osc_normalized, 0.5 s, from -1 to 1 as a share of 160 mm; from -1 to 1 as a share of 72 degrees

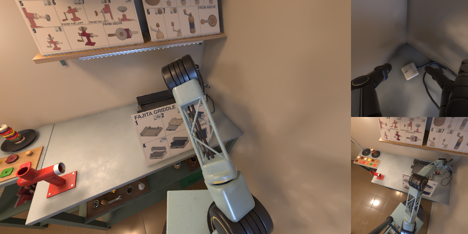R 994 10 71, 52 -37 -77, -54 -84 4, 85, tips 0 -58 176, 30 124 157, 0 50 178, -30 124 157. Base. Camera 20 201 703, 69 -2 -72, -3 -100 0

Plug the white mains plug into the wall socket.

[0.001, 0.025, 0.003, -0.004, 0.000, 0.030, -0.16, 0.000, 0.017, 0.001, 0.000, -0.004, 0.001, 0.000, 0.035, 0.003, 0.000, 0.006, 0.000, 0.000, 0.000, 0.000]
